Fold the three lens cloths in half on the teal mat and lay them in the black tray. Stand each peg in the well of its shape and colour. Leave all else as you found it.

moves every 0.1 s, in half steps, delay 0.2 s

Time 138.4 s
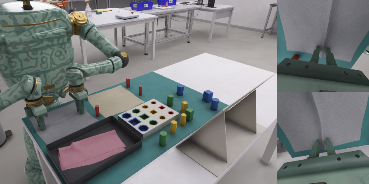C529 R394650440500600500566500425021e328621426 L431650472500600500434500575020e479599525

R498506501500500500495 L499506503500500500494
hold
R498506501501500502496 L500506500501500502497
hold
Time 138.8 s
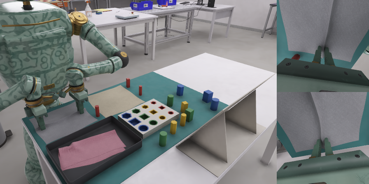C529 R394650440500600500566500425012e328621427 L431650472500600500434501575012e479599525

R500506500
L501504502500500500495
R500504500
R500504500500500500495
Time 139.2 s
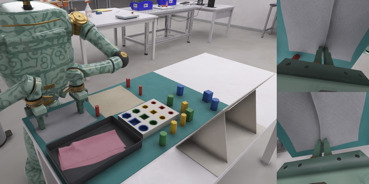C529 R394650440500600500566500425007e328621426 L431650472500600500434500575002e479599525

hold
R498504501
hold
hold
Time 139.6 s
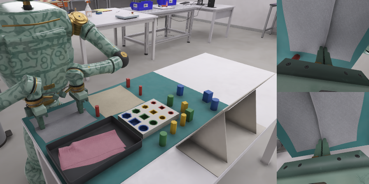C529 R394650440500600500566500425002e328621426 L431650472500600500434500575002e479599525

R500494500 L500494500499498498500
R499484498497500497500 L500482500498498496500
R500468496495500493500 L499466498496500495500
R500456496493500494500 L500454496493502494500
R503450492493500494500 L505450491492500492500
